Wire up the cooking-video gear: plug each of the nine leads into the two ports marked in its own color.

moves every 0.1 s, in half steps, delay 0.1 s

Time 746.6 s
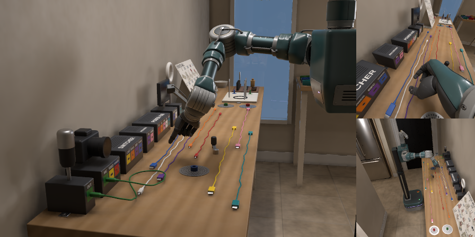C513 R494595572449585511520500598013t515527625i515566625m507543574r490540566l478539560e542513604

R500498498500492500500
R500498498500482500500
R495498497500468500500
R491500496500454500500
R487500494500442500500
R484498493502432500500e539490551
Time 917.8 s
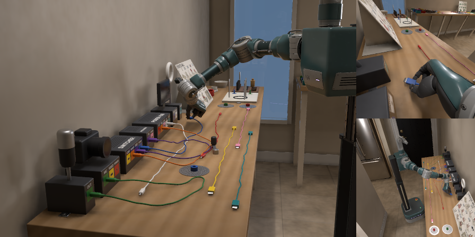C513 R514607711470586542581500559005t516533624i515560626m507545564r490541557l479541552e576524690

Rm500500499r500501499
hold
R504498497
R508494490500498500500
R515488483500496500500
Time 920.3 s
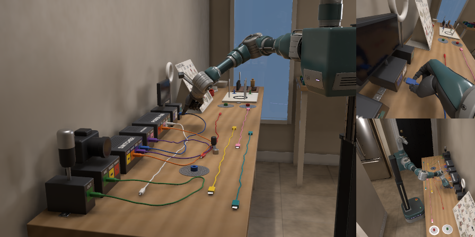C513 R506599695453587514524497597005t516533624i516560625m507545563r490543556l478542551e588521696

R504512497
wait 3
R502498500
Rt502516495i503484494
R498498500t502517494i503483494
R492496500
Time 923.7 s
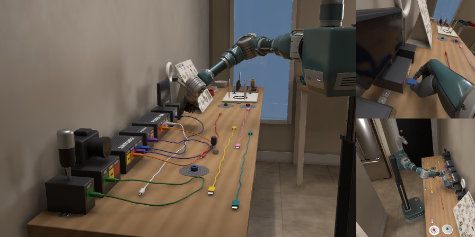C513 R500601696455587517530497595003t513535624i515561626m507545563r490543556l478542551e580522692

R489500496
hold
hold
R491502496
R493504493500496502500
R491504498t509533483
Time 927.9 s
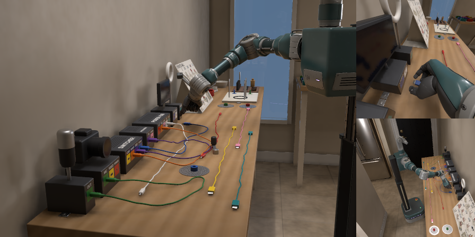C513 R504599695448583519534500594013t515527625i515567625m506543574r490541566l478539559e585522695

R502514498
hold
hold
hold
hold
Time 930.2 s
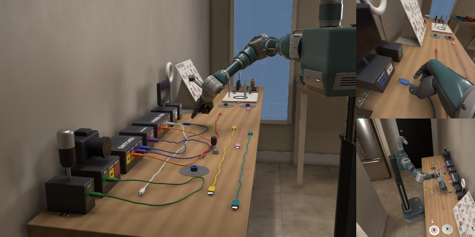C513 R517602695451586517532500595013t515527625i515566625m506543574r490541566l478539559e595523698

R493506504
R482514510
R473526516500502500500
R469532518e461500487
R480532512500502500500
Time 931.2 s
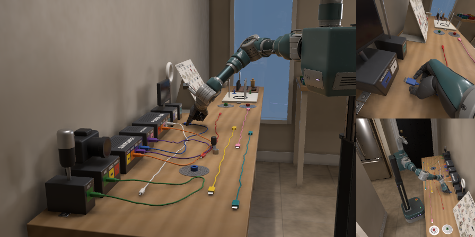C513 R511611699451586517533500594012t515528625i515566625m506543574r490541566l478539559e586524695

hold
Rt500506500i500495500
hold
R502500500i501495500
Rt500506500i501494500
Rt500504499i501496499
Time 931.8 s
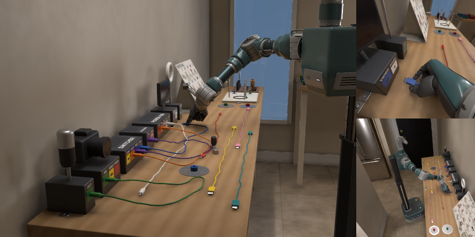C513 R511611699451586517533500594007t516531625i515563626m506543574r490541566l478539559e586524695

Rt500510497i501492497m500500498r500500499l501500499
Rt501515495i502487495m500500497r500500497l501500497
Rt501516494i502486495
Rt500516495m500500497r500500497
Rt500513496i502488496m500500497r500500497l501501498
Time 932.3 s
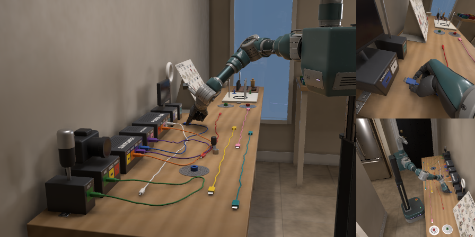C513 R511612699451586517533500594004t516533625i516561625m506543572r490541563l479539557e586524695

Rt499508498i501492498m500500497l501501498
Rt499507498i500493498m500500497r500500497l500500498
Rm500500497r500500497l500500498
R502498498t499509497i501491497m500500497r500501498l500501498
R502490498t500514496i502486496
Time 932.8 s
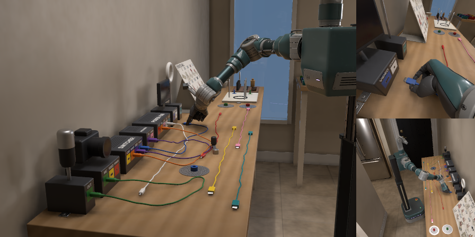C513 R511612699452586517533500594005t516533625i515561625m507544567r490540560l479540554e586524695

R504482497t500515495i502485495m500501498r499501498l500501499
R502472498m500501498l500501499
R502468498t502514495m500501498r499501498
R502476498
hold
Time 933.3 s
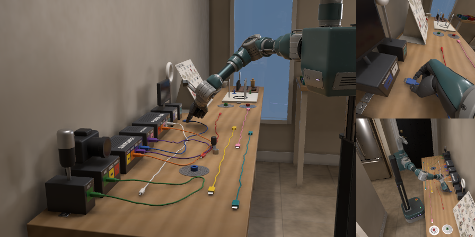C513 R511607699452586517533500594005t515533624i515561625m507545564r490542557l479542552e588523696

hold
hold
R502490498
R499478496500498500500
R495458493500496500500
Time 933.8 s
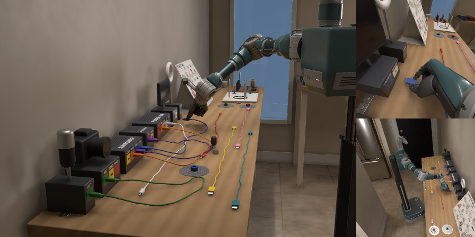C513 R511605699452586517533500594005t516533624i515561625m507545564r490542557l478542552e589523696

R492442489502494500500
R489426488502494500500
R489418486502492498500
R489416486502492498500
R489426486504492497500
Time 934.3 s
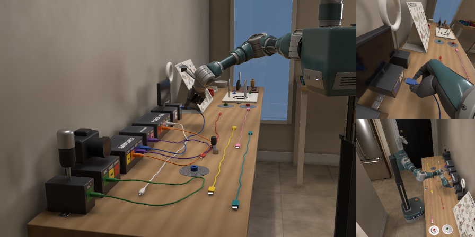C513 R508589697452586515528499596005t516533624i515561625m507545564r490542557l478542552e593521698

R489450488502494500500
R492480489502496500500
R497518495
R497546496502498500500
R500564498
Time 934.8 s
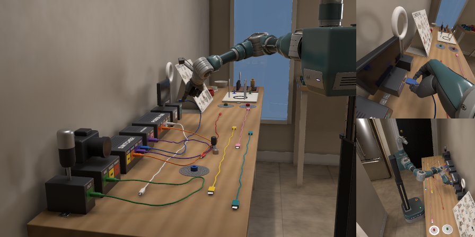C513 R506583695452587515524497597005t516533624i515561625m507545564r490542557l478542552e594520698

R502568498
R504564499e476502493
R502554498
R502538498t502516495i503484494m500500499r500501499l500500499
R504526497t501514496i502485495
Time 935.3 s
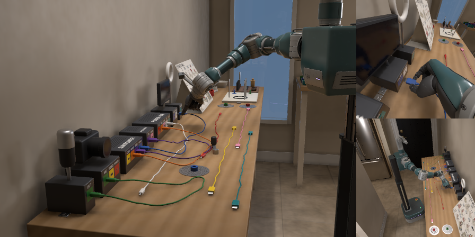C513 R505599695452586515523496597005t516533624i515561625m507545563r490542557l478542552e588521696

hold
hold
R502498498i502486495
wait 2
R498498500t502517494i503484494
R494498501t502518494i503483494
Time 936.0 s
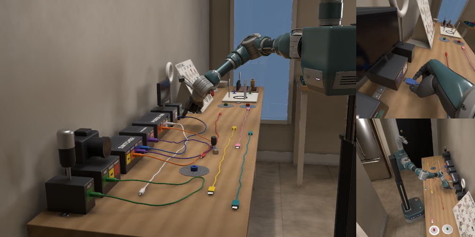C513 R505602695452586515523497597005t516533624i515561625m507545563r490543556l478542551e586522695

R490498502
R492498500
R496498499
hold
hold
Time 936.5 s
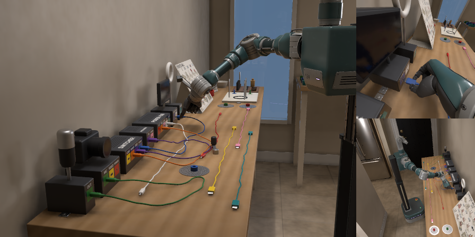C513 R503602695452587515523497597005t516533624i516561625m507545563r490543556l478542551e585522695

hold
R500496500
R498496500
R494496501
R492498502
R494498501
R496498499
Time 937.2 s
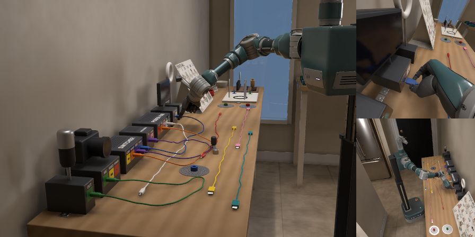C513 R502601696452587515523497597005t516533624i516561625m507545563r490543556l478542551e584522694

R495498497t503519494i503481493
R493498497t504523492i504478491
Rt504527489i505474488
Rt505530487i506471486
R497498496t506532485i506467483
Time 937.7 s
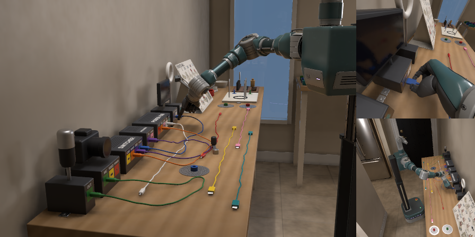C513 R501601696452587515524497597004t515534624i517561625m507545563r490543556l478542551e583522694

Rt507536482i507465481
hold
hold
hold
hold
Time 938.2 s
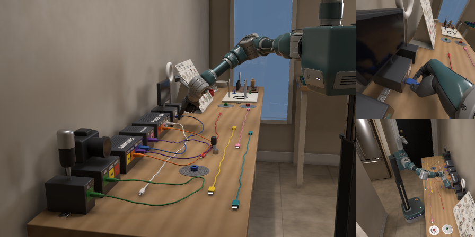C513 R501601696452587515524497597004t516534624i516560625m507545563r490543556l478542551e583522694

R497498496
R493498493500506502500
R488500492500510502500
R487500496498510500500
R488500502
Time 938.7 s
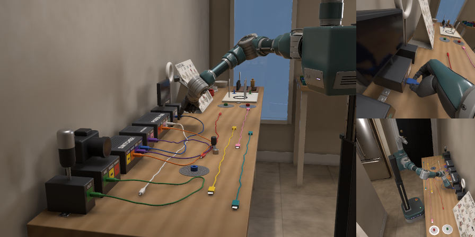C513 R500601695452586517527496596003t516535624i516561625m507545563r490543556l478542551e581522693

R488498502500502502500
R487500498
hold
hold
hold
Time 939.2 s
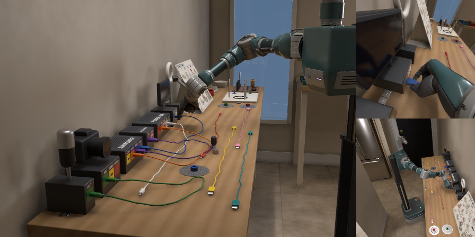C513 R500601696453587518530497595003t514535624i515561625m507545563r490543556l478542551e580522692

R491502494500498500500
R490504492500496500500
R491504498e494494499
R491502504500500502500
R488500500
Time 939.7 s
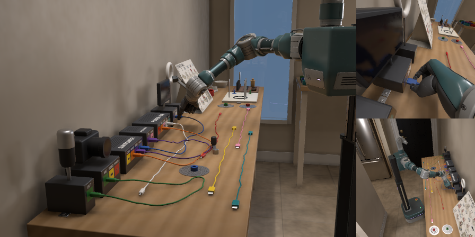C513 R500602696454587517529497596003t515535624i515561625m507545563r490543556l478542551e580522692

R487500496
Rt510534483
hold
hold
R485500495498502502500t509536481i508463479
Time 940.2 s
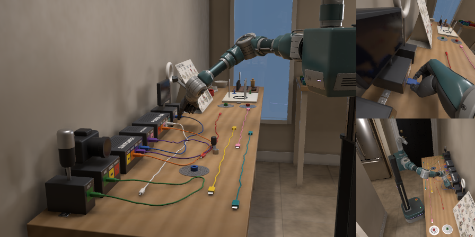C513 R500602696453587518530496595003t514535624i515561625m507545563r490543556l478542551e579522692

R482500493498508502500
R480500494500510502500
hold
R481500498500504502500t506536481
hold
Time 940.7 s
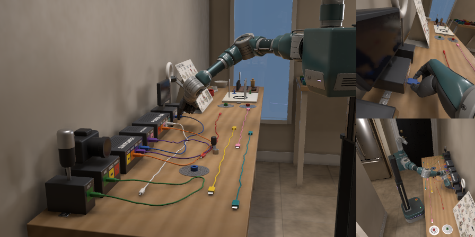C513 R499602695454587521536497593002t513536623i515562625m507545563r490543556l478542551e577522691

R483502497
hold
hold
hold
Ri508460478m499498505
Rm499500508
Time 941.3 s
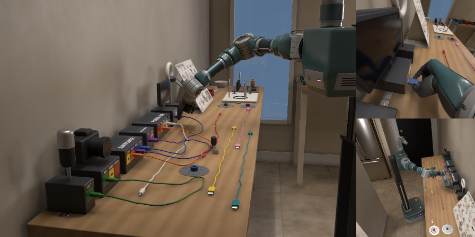C513 R499602696455587521537497593001t510538622i515563626m507545563r490543556l478542551e576522690

Rt511533483m499500508
Rm499501509
Rm499502509
Rm500502509
Rm500503509
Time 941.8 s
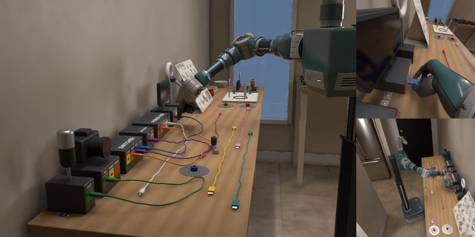C513 R499602696455587521537497593001t510538622i516563626m505545576r490543556l478542551e576522690

Rm500504509
Rm500505509
Rm500506509
hold
hold
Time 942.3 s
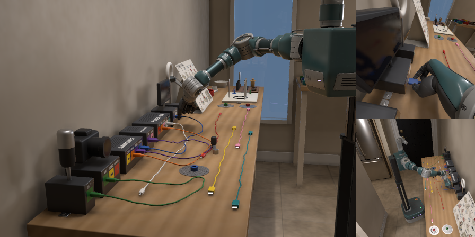C513 R499602696455587521537497593005t510538622i515563626m506551590r490543556l478542551e576522690

Rm501492500
Rm499501506
Rm499508508
Rm499508509
Rm499509508
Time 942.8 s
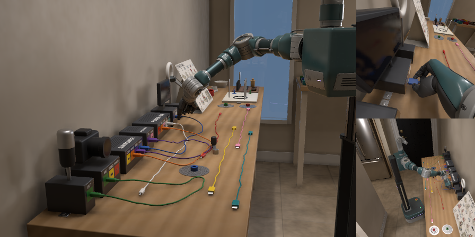C513 R499602696455587521537497593006t510538622i515563626m504555598r490543556l478542551e576522690

Rm500508507
Rm500508507
Rm500506506
hold
hold
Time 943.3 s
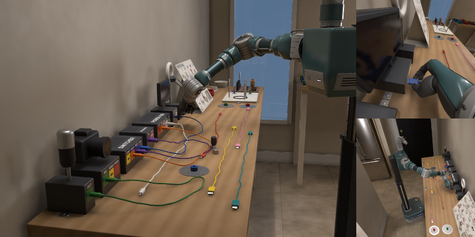C513 R499602696455587521537497593011t510538622i515563626m504565609r490543556l478542551e576522690

Rm500493502
Rm500503504
Rm500505505
Rm501511505
Rm502513505
Rm502514505
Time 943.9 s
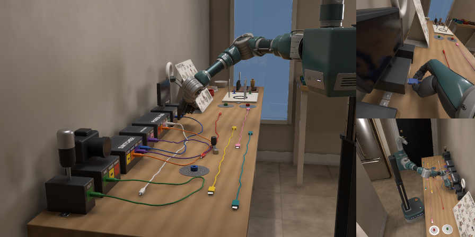C513 R499602696455587521537497593011t510539622i516564626m504566613r490543556l478542551e576522690

Rt511531484m502513505
hold
hold
Rm497493503
hold
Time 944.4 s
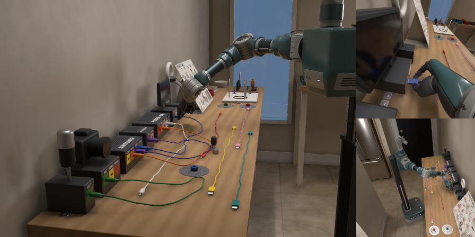C513 R499602696455587521537497593019t510539622i516564626m507581618r490543556l478542551e576522690

Rm497492503
Rm499492502
Rm500492502
Rm501492502
Rm501492502
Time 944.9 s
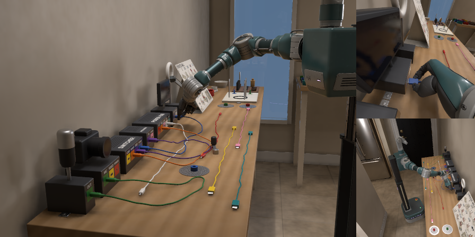C513 R499602696455587521537497593013t510539622i516564626m503570623r490543556l478542551e576522690

hold
Rm500492501
Rm500492501
Rm500492501
Rm500491500
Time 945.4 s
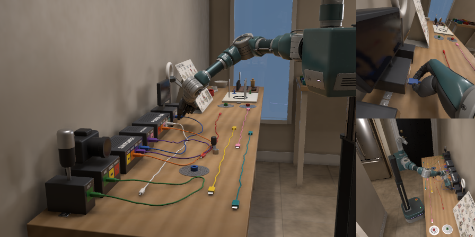C513 R499602696455587521537497593012t510538622i515564626m503567627r490543556l478542551e576522690

Ri505474490m501490499
Rm501487497
Rm501485494
Ri490480490m501479492
Rt513529485m501479491
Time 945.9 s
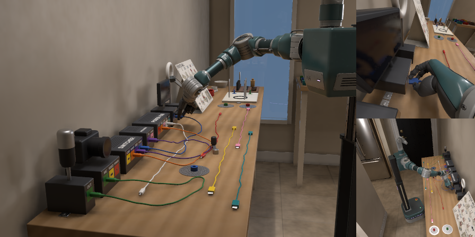C513 R499602696455586522537496593006t509541621i531556624m504569631r490543556l478542551e576522690

Rt514527486i491481491m501479492
Rt517527486i497485494m501480492
Rt519528486i499493498
hold
Rt512526486m501483493
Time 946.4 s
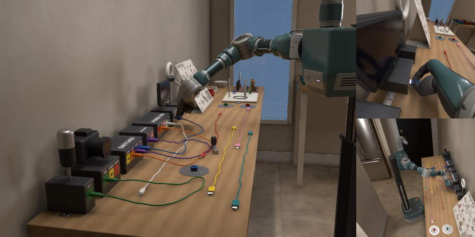C513 R497601695454586522536496593004t512544621i517560625m504566629r490543556l478542551e575522690

Rt509525486i501492498
Rt507525486
Rt506525486i501493498
Rt505526486i500493498
R498504500t503520490i500495498m501488495
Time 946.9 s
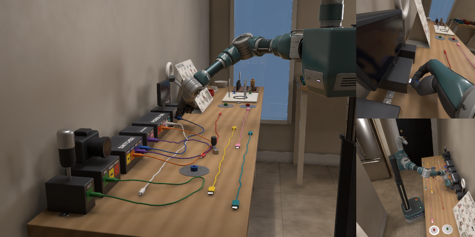C513 R497601695454586521536497593004t516544622i518560625m504566629r490543556l478542551e575522690

R497502505t501507497i500498499m500496499
R497498507t500499500i500501500m500500501
R499496506t500498500m500499500
Rt501498500i500503501m500499500
R504498499t501498500i500504500m500499499
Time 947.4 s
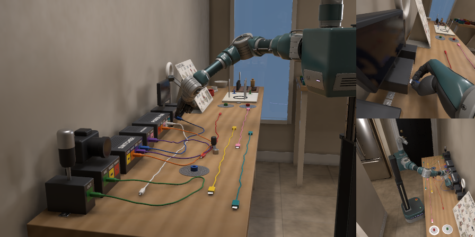C513 R497601696454586521536497593007t515542622i518560625m504567630r490543556l478542551e576522690

Rt500490501i499507500m501484486r500499502l500499502
R505498497t499488502m502475464r500499504l500499503
R505496497t499488502i498502500m502479455r500497505l501497504
R504492497t499492501m502494455r500499506l501498505
R502488498t500497500m501502480r500500504l500500504
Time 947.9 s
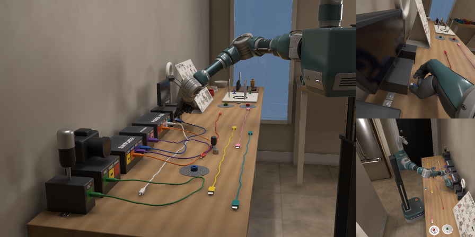C513 R497601696454586521536497593010t515530624i516567625m505543597r490541559l478540554e576522690

R502482498t500499500m500501493r500501504l500500503
R505480497t500501500m500499500r500500502
R517488495499498504500r500500502l501500502
R531498494500496508500m500500498r500499501
R539504492500496510500r500499501
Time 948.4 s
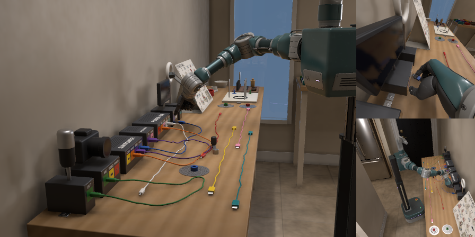C513 R498598696453586520536498593013t515527624i516566625m506544576r490541565l478539558e579521692

R537506493500498510500l500500501
R525516493
R511522496
R502516498
hold
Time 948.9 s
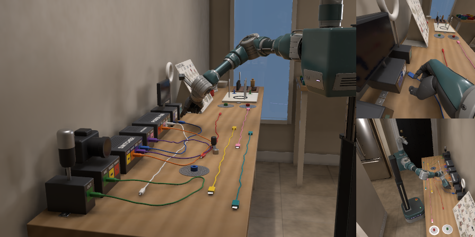C513 R505601695447583519534500594013t515527624i516566625m506544574r490540566l478539560e584522694

hold
R504498497
hold
R504498499500502500500t500503500i500498500
R505498503500506500500t500507499i500494499m500500498r500501498l501500498
R510498510500514498500t500502500i500498500m500499500r500501500l501500500
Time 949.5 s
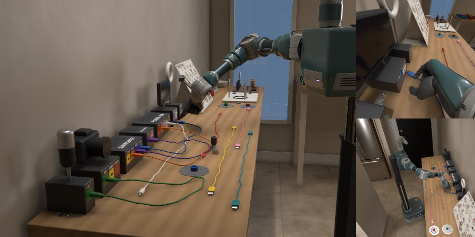C513 R505602695448583520535500594011t515528624i516565625m506544574r490540566l478539560e584522694

R515498515497522496500t500498500i499502500r500500501
R520498520497528495500m500500501
R521498524497532495500
R519498523499528496500
R513498516500520498500
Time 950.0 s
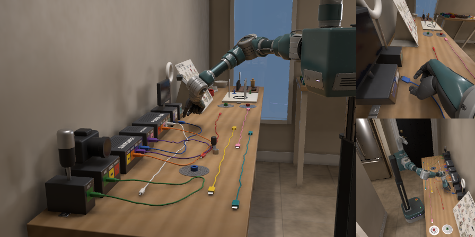C513 R509602700456585528554500584012t515528624i515566625m506544574r490540566l479539560e582522693

R509498506500512498500
hold
hold
hold
R493508505
R484516513
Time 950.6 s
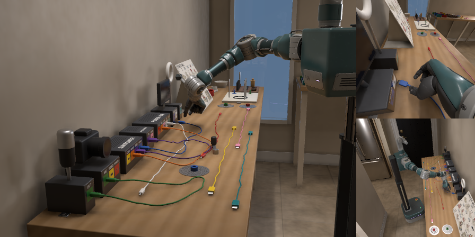C513 R510602702459586531560500580012t515528624i515566625m506544574r490540566l479539560e581523693

R475526519
R471532520
R480532514
R493528505e477506486
R502520502
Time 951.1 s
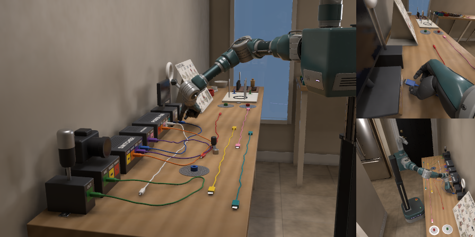C513 R504609706459586531560500580012t515528624i515566625m506544574r490540566l479539560e575525690

R502512498
R502506500
hold
hold
hold
